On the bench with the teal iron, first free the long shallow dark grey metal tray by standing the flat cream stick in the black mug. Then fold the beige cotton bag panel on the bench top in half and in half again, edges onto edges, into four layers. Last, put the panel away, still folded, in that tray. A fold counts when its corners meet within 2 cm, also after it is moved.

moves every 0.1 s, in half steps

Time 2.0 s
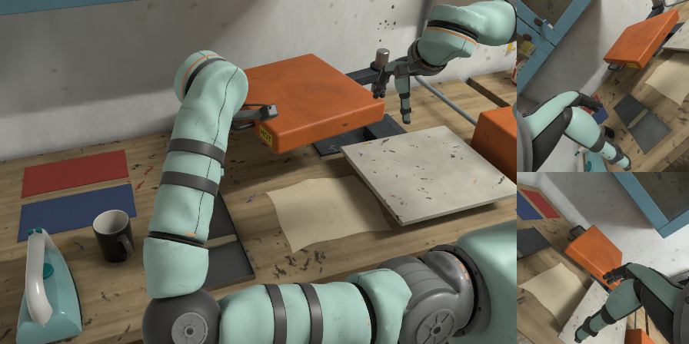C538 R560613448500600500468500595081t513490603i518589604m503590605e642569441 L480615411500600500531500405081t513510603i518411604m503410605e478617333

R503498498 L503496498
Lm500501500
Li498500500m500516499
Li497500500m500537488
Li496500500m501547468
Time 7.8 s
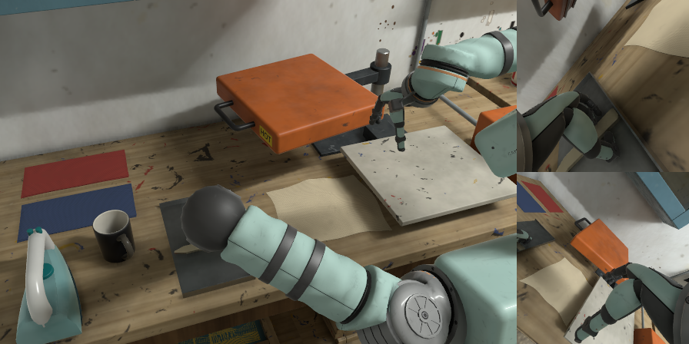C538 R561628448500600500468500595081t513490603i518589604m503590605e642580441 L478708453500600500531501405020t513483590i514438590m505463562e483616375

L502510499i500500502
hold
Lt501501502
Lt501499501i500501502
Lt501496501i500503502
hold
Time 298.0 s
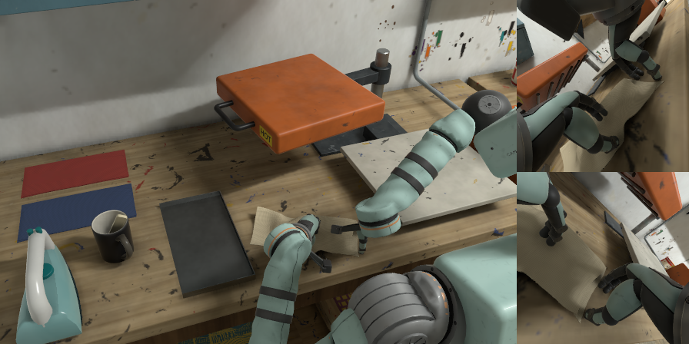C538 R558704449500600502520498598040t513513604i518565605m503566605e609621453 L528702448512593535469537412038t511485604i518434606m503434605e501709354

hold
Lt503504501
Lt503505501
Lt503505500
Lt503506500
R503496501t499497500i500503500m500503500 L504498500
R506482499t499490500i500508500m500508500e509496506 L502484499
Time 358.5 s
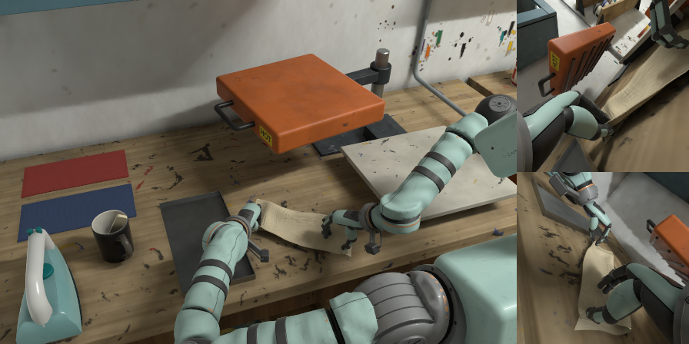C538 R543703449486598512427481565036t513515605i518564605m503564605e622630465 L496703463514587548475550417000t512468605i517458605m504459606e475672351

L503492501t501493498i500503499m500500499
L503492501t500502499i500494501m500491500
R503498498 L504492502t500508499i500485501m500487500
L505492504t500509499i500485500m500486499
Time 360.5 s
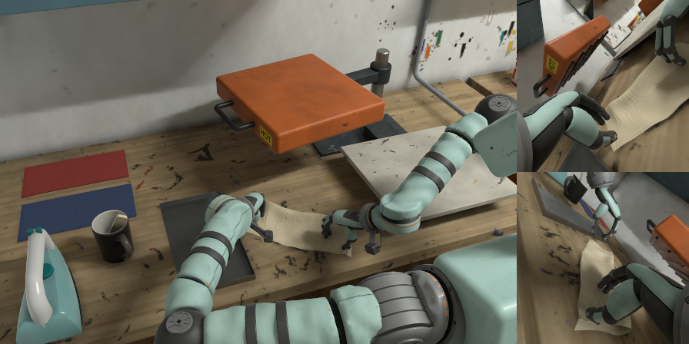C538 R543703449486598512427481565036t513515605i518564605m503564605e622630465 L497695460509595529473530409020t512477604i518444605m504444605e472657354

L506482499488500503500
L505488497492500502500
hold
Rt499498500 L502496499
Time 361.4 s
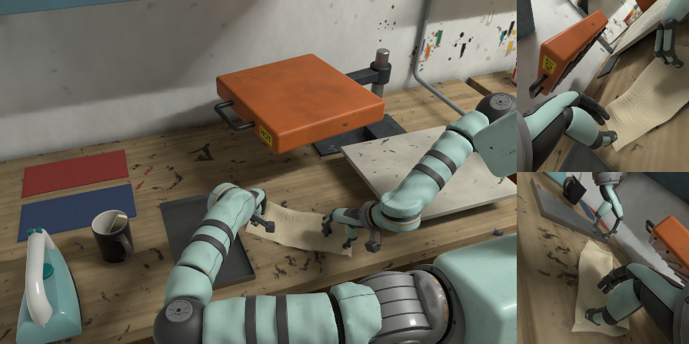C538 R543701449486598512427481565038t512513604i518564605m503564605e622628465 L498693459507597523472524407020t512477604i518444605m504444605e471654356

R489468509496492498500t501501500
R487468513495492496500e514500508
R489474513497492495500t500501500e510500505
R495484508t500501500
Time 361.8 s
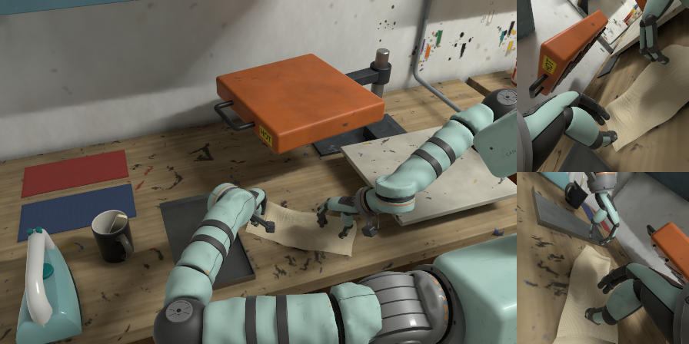C538 R540695452489599509422486561037t513514605i518564605m503564605e625627466 L498693459507597523472524407020t512477604i518444605m504444605e471654356

hold
hold
hold
hold
R487500510498492497500t500495500i500506500m500506500 L498486482498494501500
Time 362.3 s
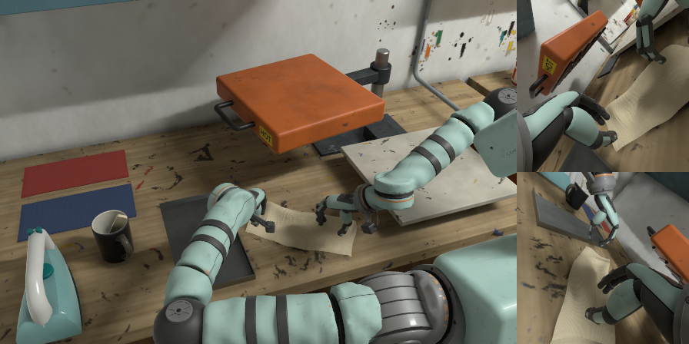C538 R540695452489599509422486561037t513515605i518564605m503564605e625626466 L498693459507597523472524407020t512477604i518444605m504444605e471654356

R470500521497482495500t500493500i500507500m500507500 L494474464496488500500
R464500525496478493500t500494500 L494468452494484501500
R460502527495478491500 L493466450494484501500
R458504528495478491500 L493470455494484501500
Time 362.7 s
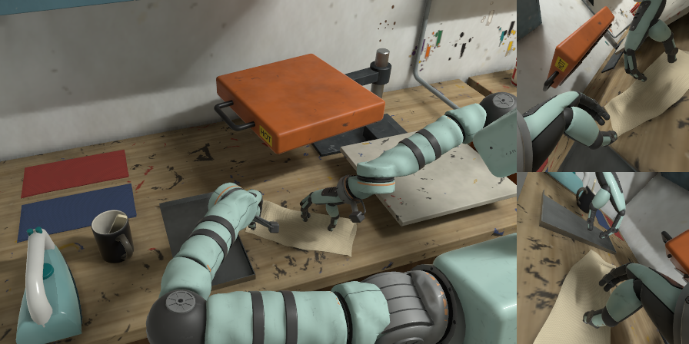C538 R531696458494600504413493549049t513509605i518570605m503570605e623630465 L495687450504598520483520404020t512477604i518444605m504444605e473637348

R462508526496478493500 L495476461494486501500
R471518518495480496500 L498484478e530412503
R482524509498486497500 Le510474505
R490516504499492498500
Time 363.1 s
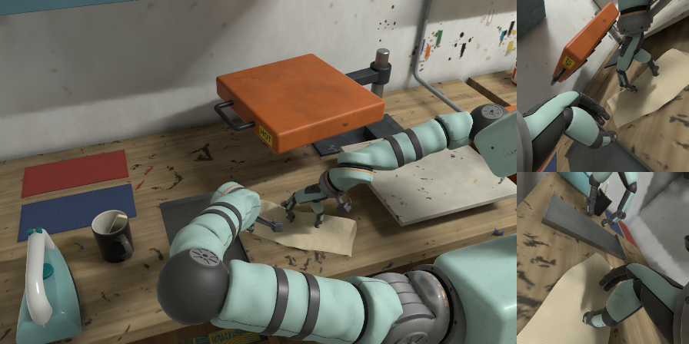C538 R525700462499600500406499535050t513508605i518570605m503571605e618635463 L495684445502598517489517402020t512477604i518444605m504444605e479618348

hold
hold
hold
hold
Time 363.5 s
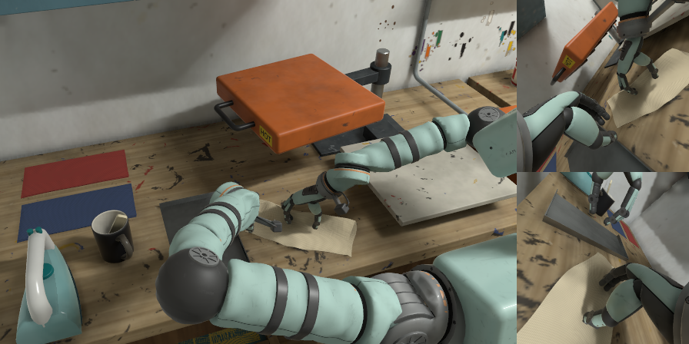C538 R524701462499600500406499534050t513508605i518570605m503571605e618636463 L494684445502598517489517402020t512477604i518444605m504444605e479618348

hold
hold
hold
L503496493
hold
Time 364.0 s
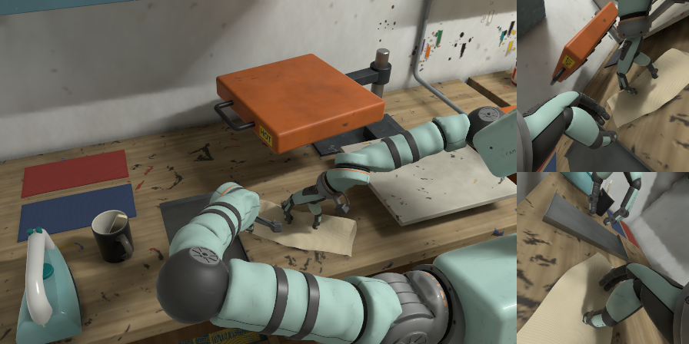C538 R524701462499600500406499534050t513508605i518570605m503571605e618636463 L494684445502598517489517402020t512477604i518444605m504444605e479617348

L503496493
hold
hold
hold
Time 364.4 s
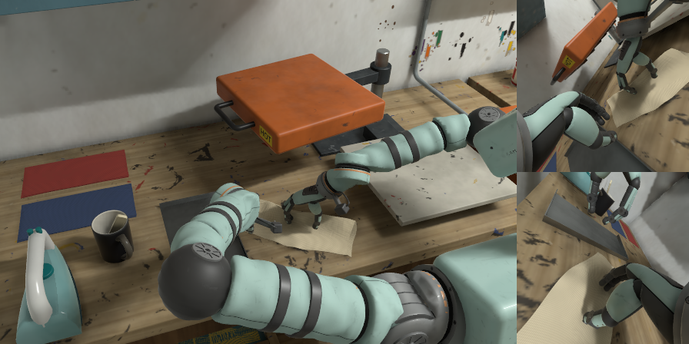C538 R524701462499600500406499534050t513508605i518570605m503571605e618636463 L494684445502598517488517402020t512477604i518444605m504444605e480616348

R503506498
R503516498
R503516498
R503510498
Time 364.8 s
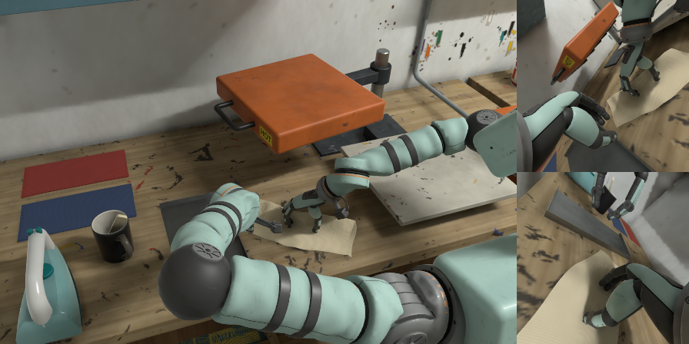C538 R524704462499600500406499534050t513508605i518570605m503571605e617638463 L494684445502598517488517402020t512477604i518444605m504444605e480616348

R502504499
hold
hold
hold
R506500499t500507500i500494500m500494500
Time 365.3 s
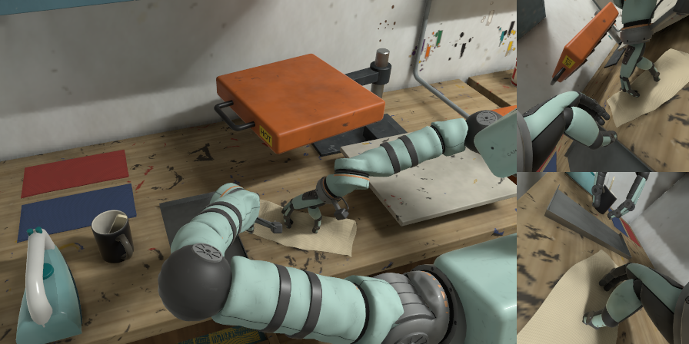C538 R524704462499600500406499534050t513508604i518570605m503570605e617638463 L494684445502598517488517402020t512477604i518444605m504444605e480616348

R508500498t500513500i500488500m500489500
R510502496t500513500i500488500m500488500 L503496498
R510502496t500512500i500488500m500488500
R508502498t500505500i500488500m500488500
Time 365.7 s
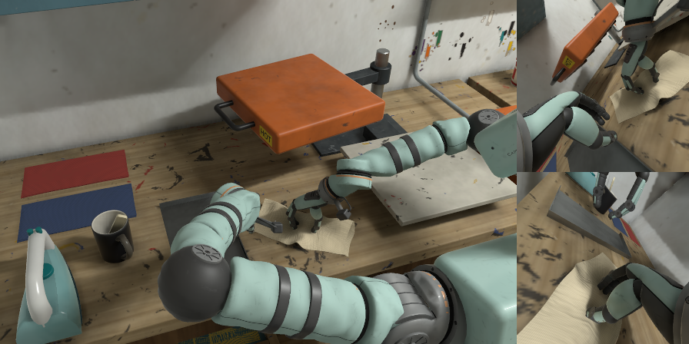C538 R525704462499600500406499534030t512517605i518559605m503559605e618638464 L495684445502598517488517402020t512477604i518444605m504444605e480617348

R508502498t501503499i499497499m500499499
R510504496t501510498i499494498m500498499
R510502496t501516496i499491497m500497498
R511502498t502515497i500490498m500495499
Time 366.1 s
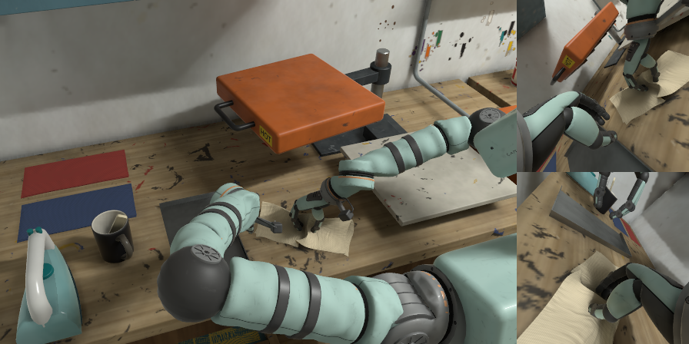C538 R527704461499600500406499534015t513525603i517552604m503553604e619637465 L494684445502598517488517402020t512477604i518444605m504444605e480617348

R510502496
R510500496i500496499m500497500
R510500496t500505499i500496499m500497500
R510500496t500506499m500496500
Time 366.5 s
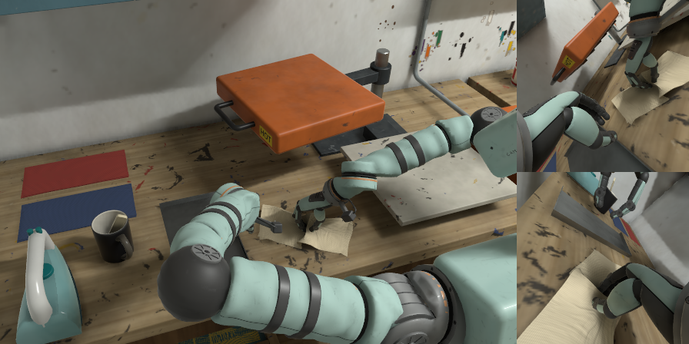C538 R528704461499600500406499534005t514532602i518547603m503551604e620637465 L494684445502598517488517402020t512477604i518444605m504444605e480617348

R510500496t500506498i500496499
R510500496t500506498i499496499m500496499
R510500496t500506498i499495499m501496499
hold
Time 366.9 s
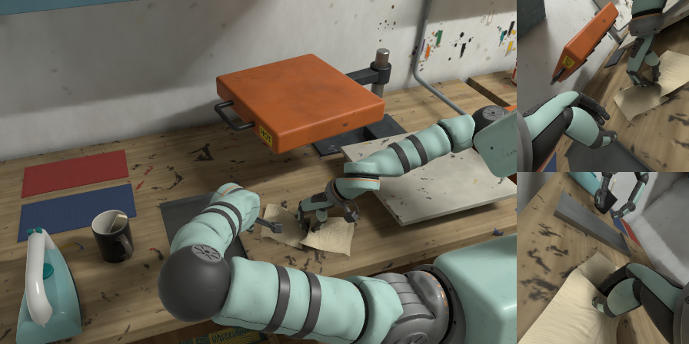C538 R529704460499600500406499534002t513533602i517546604m503549604e621637466 L494684445502598517488517402020t512477604i518444605m504444605e480617348

Rt501507498i500495498m500496499
Ri500495498m500496499
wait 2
R504492500t500508498m500496499
R504480500i500494498
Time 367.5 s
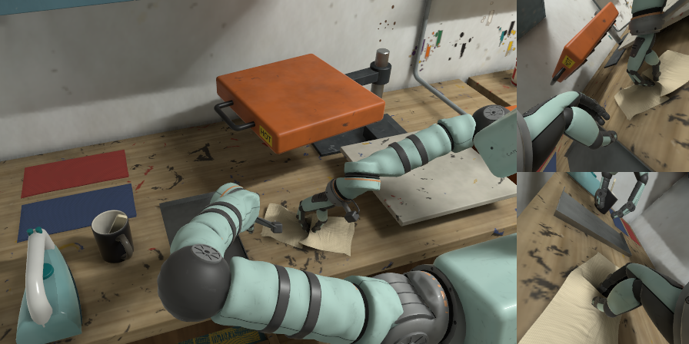C538 R529704460499600500406499534001t514533603i517545604m504548605e621636466 L494684445502598517488517402020t512477604i518444605m504444605e480617348

R503466498
R503458498
R502458499t500505498i499495499
R502462499t500503499i499496499
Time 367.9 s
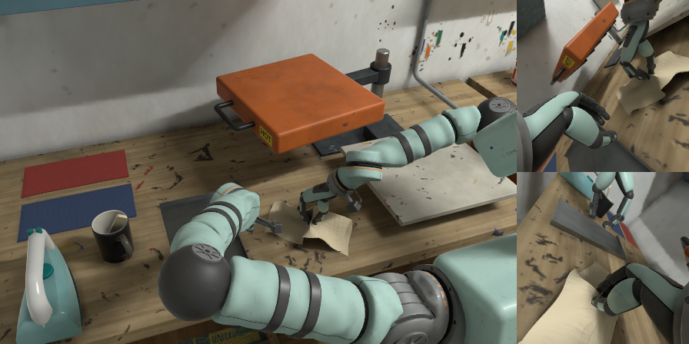C538 R529697460499600500406499534001t514533603i518546604m503547605e622631465 L494684445502598517488517402020t512477604i518444605m504444605e480617348

R502476499t500502499i500497499m500498499
Rt500501500i500498500m500499500
R503496498t499500500i500499500
hold
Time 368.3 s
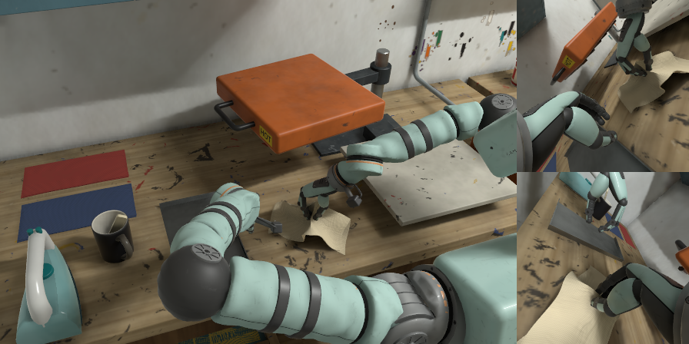C538 R529694460499600500406499534002t513531604i517545605m503546605e623630465 L494684445502598517488517402020t512477604i518444605m504444605e480617348

hold
Rt499500500
hold
hold
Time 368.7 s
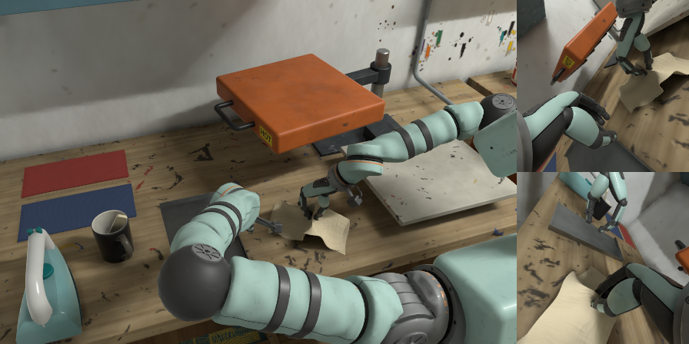C538 R529694460499600500406499534003t513530604i517545605m503546605e623630465 L494684445502598517488517402020t512477604i518444605m504444605e480617348

Ri501500500
hold
hold
hold
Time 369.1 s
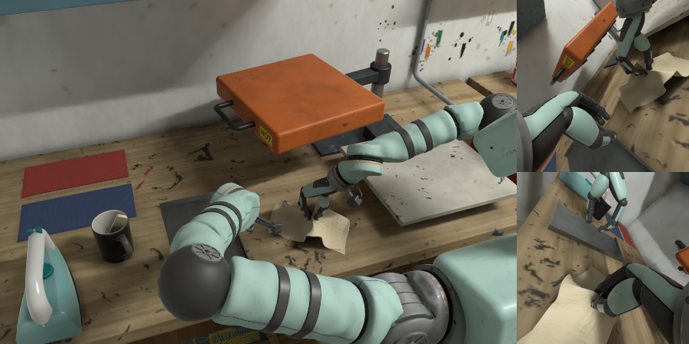C538 R529694460499600500406499534003t512530604i518545605m503546605e623630465 L494684445502598517488517402020t512477604i518444605m504444605e480617348

hold
Ri499500500 L505498497501498497500
L512502500502496492500
Rt500499500 L523508503505490481500
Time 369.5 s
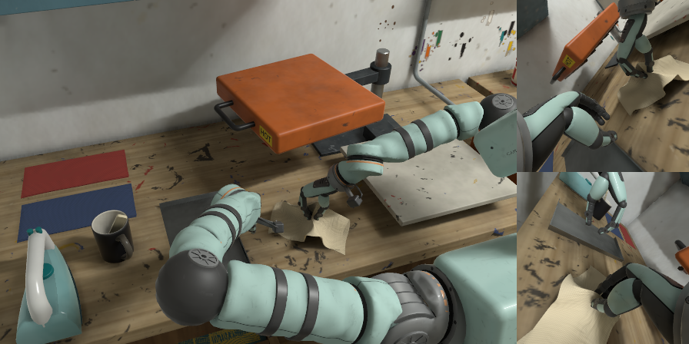C538 R529694460499600500406499534003t512530604i518545605m503546605e623630465 L495685445505598518491518402020t512477604i518444605m504444605e479619348

L534512502507484465500e481554493
L541512505510476452500e480568486
L541506505513468441500e480588479
Rm500501500 L535496500517464431500e487598463
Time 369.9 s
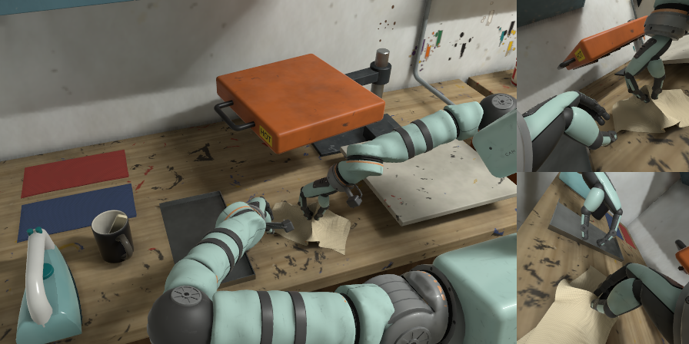C538 R529694460499600500406499534004t512529604i517545605m503545605e623630465 L505687448539587531521524405020t512477604i518444605m504444605e475633345

L521488492519460427500e499602452
Rt500501500i500503500m500503500 L502480485519458427500e508592441
L486472478517458428500e520580436
L474470473519462435500e527570437
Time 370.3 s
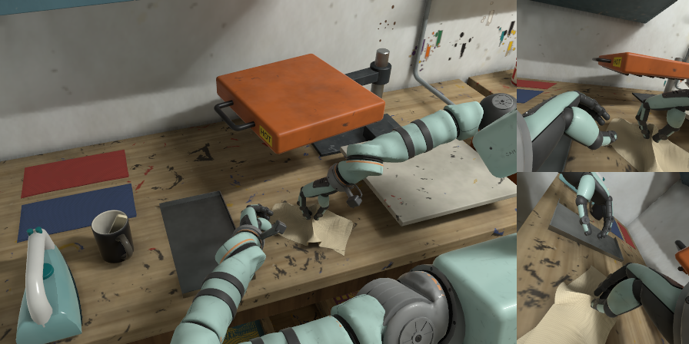C538 R529693460499600500406499534006t512530604i517548605m503548605e623630465 L505682445564551558560513421020t512477604i518444605m504444605e476653331

L468474470516466446500e530558446
L471478471514472458500e528540454
L479484478511482472500e522528470
L489492486505490485500
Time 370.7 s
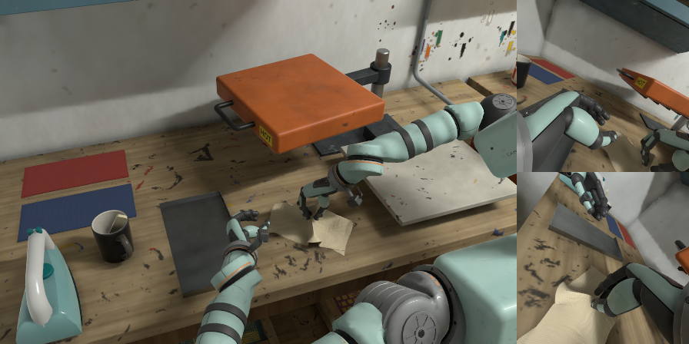C538 R529693460499600500406499534006t512530604i517548605m503548605e623630465 L499678440563528572575501434020t512477604i518444605m504444605e483663320

L497494495501496494500
hold
hold
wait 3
L503498501
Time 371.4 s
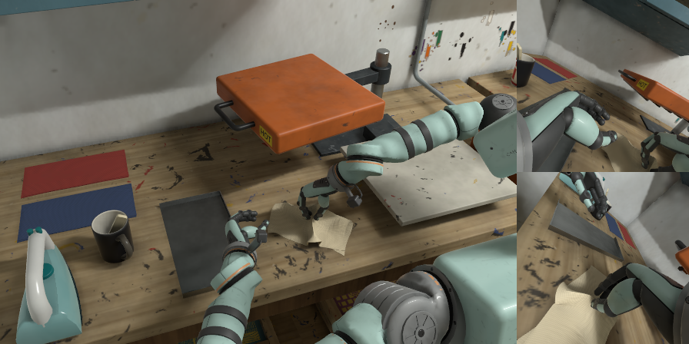C538 R529694460499600500406499534006t512530604i517548605m503548605e623630465 L498677440563526573576500435020t512477604i518444605m504444605e483664319

hold
L503496501
hold
hold
hold
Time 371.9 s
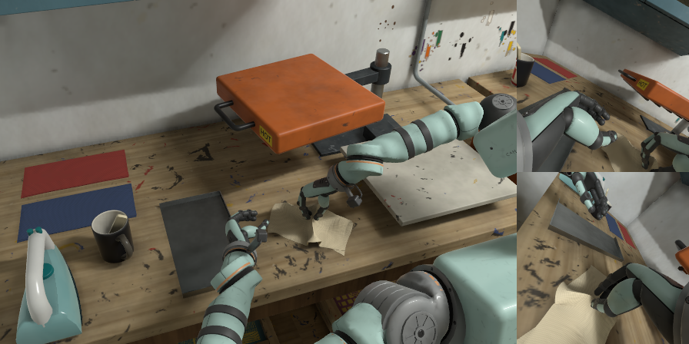C538 R529694460499600500406499534006t512530604i517548605m503548605e623630465 L498678440563526573576500435020t512477604i518444605m504444605e483664320

Re501524506
Re506554513
Re507568512
Re504568507 Lt500501500i500498500m500499500
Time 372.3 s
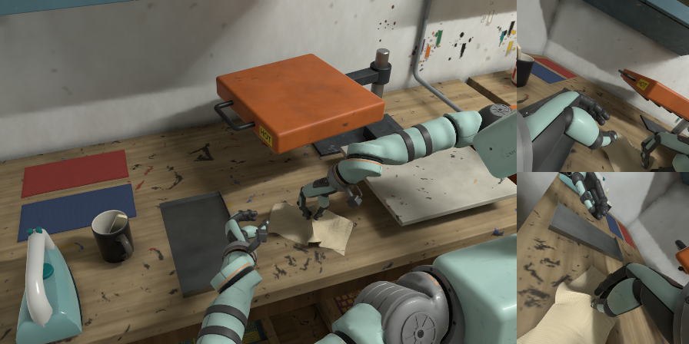C538 R529693460499600500406499534006t512530604i517548605m503548605e624639468 L498678441563526573576500435020t512477604i518444605m504444605e483664320

R500480500500504500500e498538501 Lt500507500i500493500m500493500
R498456501500508500500e493496497 Lt500513500i500487500m500488500
R497438502502514499500e489466493 Lt500513500i500487500m500487500
R495426503502518499500
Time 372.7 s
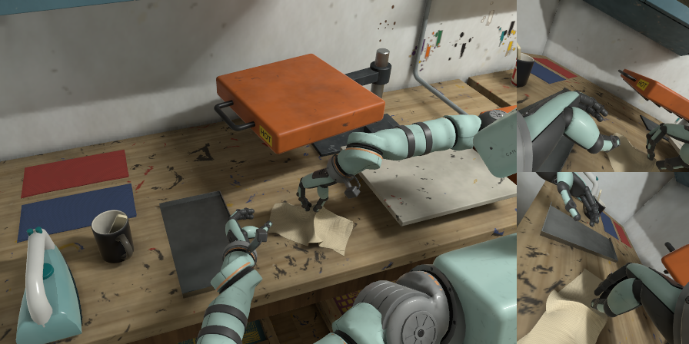C538 R529686461500600500408500540006t512530604i517548605m503548605e623640467 L498678440563526573576500435042t512487604i518433605m504433606e483664320

R495428503500522500500
R495434503500526500500
R493446504500528500500
R493454504500530500500
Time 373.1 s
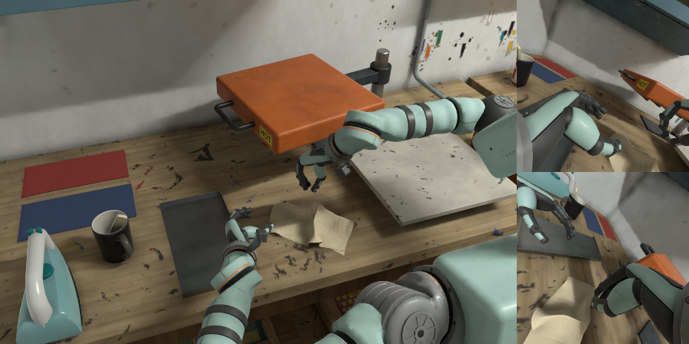C538 R527672462500600500418500557006t512530604i517548605m503548605e620629464 L498678440563526573576500435050t512491604i518429605m504429605e483664320

R495458503500530500500
R495458503500530500500
R495460503500530500500
R495460503501530502500
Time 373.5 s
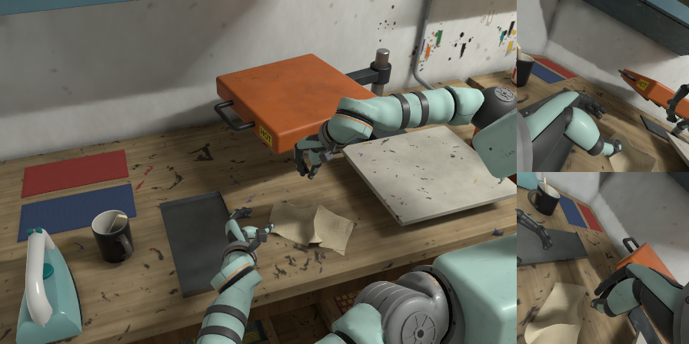C538 R525663463500600499433501575006t512530604i517548605m503548605e615621458 L498678440563526573576500435050t512492604i518429605m504429605e483664320

R495460503501528502500
R493458504502528499500
R495464503502526499500
R497472502500520500500
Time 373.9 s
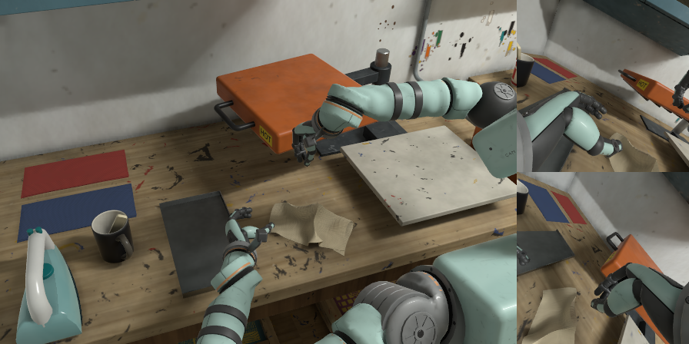C538 R523655464500600500451500587006t512530604i517548605m503548605e610615451 L498678440563526573576500435050t512492604i518429605m504429605e483664320

R501482502500512500500
R503490501
hold
R503498498501500502500
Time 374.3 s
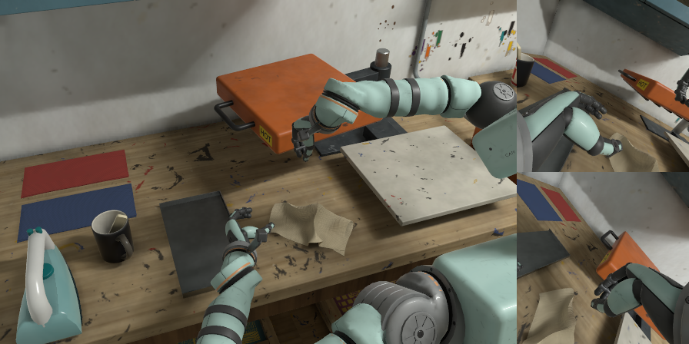C538 R522653465500600499456501590006t512530604i517548605m503548605e608614449 L498678440563526573576500435050t512492604i518429605m504429605e483664320

hold
hold
R507508496500490500500t500498500i500502500m500502500
R510520494500480500500t500492500i500508500m500508500
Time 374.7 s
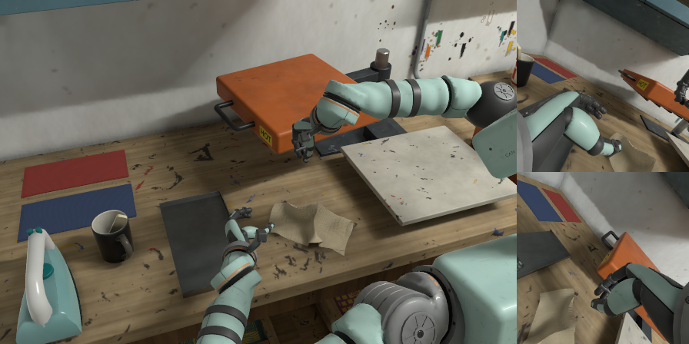C538 R522653464500600500455500589006t512530604i517548605m503549605e609615450 L498678440563526573576500435050t512492604i518429605m504429605e483664320

R515530493500474500500t500487500i500513500m500513500e521530534 Le499502503
R516538492500468500500t500483500i500517500m500517500
R516540492500464500500t500486500i500514500
R517540490500464500500
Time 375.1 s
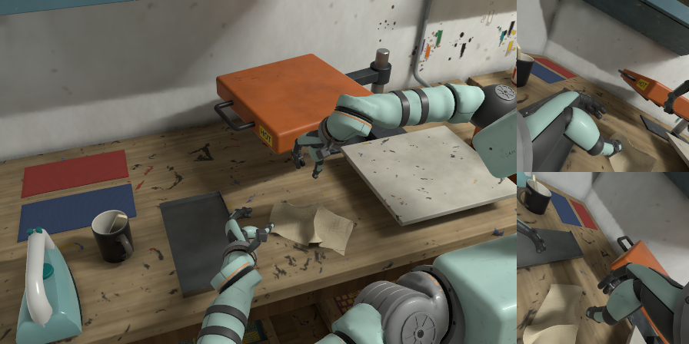C538 R525663463500600500433500575039t512514604i517565605m503565605e615621458 L498678441563526573576500435050t512492604i518429605m504429605e483665320

R517540490498466501500
R515542491498466501500
R515546493500466500500
R515552493500468500500
